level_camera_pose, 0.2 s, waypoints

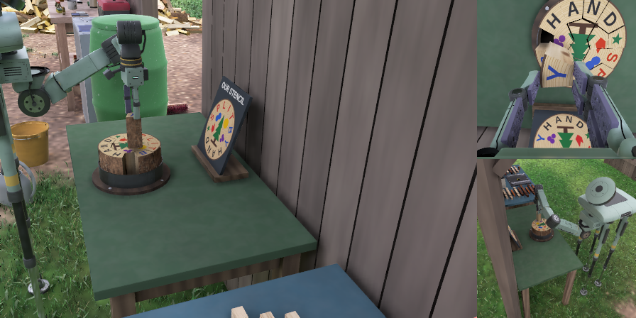R -311 512 1356, 0 100 1, -43 0 90, 43. Base. Camera 775, 2 44 90, 100 -4 0
R422628589500600501457500590043 B500500500

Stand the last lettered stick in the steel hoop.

R421629581500600500462500592037
